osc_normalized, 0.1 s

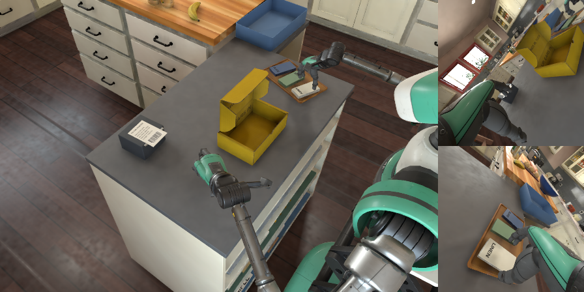R 525 -430 921, -4 -8 -100, 89 -45 0, 68, tips 15 5 125, 23 88 126, 6 88 125, -9 40 66, -22 39 60. L 516 237 1021, 40 -8 -91, -72 59 -37, 92, tips 15 7 124, 24 -100 125, 6 -100 125, -10 -40 66, -21 -40 60. Base. Camera 125 715 1871, 39 -52 -76, -81 -59 0

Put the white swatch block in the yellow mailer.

[0.000, 0.004, -0.038, 0.000, 0.000, 0.000, -0.40, 0.000, 0.007, 0.000, 0.001, -0.006, 0.000, 0.000, 0.000, 0.000, 0.000, 0.000, 0.000, 0.000, 0.000, 0.000, 0.000, 0.000, 0.000, 0.000, 0.000, 0.000, -0.92, 0.000, 0.000, 0.000, 0.000, 0.000, 0.000, 0.000, 0.000, 0.000, 0.000, 0.000, 0.000, 0.000, 0.000, 0.000, 0.000, 0.000, 0.000]
